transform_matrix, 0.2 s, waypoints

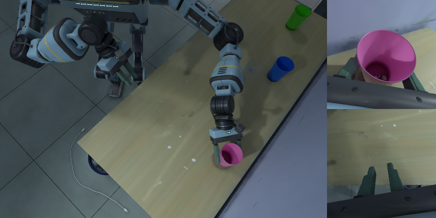R 479 161 974, 26 48 -84, 88 -48 0, 25. L 704 549 817, 82 22 -53, 27 -96 0, 72. Camera 882 275 1656, -39 1 -92, -6 100 4
right matrix: 0.400 0.879 0.261 0.479 0.735 -0.477 0.482 0.161 0.548 -0.001 -0.836 0.974; gripper: 0.025
left matrix: 0.513 0.267 0.816 0.704 0.145 -0.964 0.224 0.549 0.846 0.003 -0.533 0.817; gripper: 0.072

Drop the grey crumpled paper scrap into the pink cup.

right matrix: 0.401 0.878 0.263 0.479 0.734 -0.479 0.481 0.161 0.548 0.000 -0.836 0.974
left gripper: 0.110
